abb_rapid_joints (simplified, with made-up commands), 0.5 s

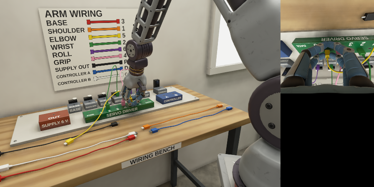R joints 43 31 114 -9 15 -74, 717 -404 63, 23 -26 -94, 77 64 1, 0, tips 18 -3 145, 18 6 145, -18 13 145, -18 -13 145. Torso joints 380. Camera 481 345 376, 24 -91 -34, -97 -24 -4
MoveAbsJ [42.6,30.7,114.3,-8.9,15.0,-74.0], v10, fine, tool0;
g_MoveTo 0.0;
Set_thumb [18.4,-3.2,145.3];
Set_index [18.4,5.8,145.3];
Set_middle [-18.4,12.5,145.3];
Set_ring [-18.4,-12.5,145.0];
Set_torso [380.1];

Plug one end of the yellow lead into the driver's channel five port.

MoveAbsJ [42.6,30.7,114.1,-8.5,15.5,-74.4], v10, fine, tool0;
g_MoveTo 15.3;
Set_thumb [18.4,-16.7,146.2];
Set_index [18.4,16.6,146.1];
Set_middle [-18.4,16.9,146.6];
Set_ring [-18.4,-17.0,146.3];
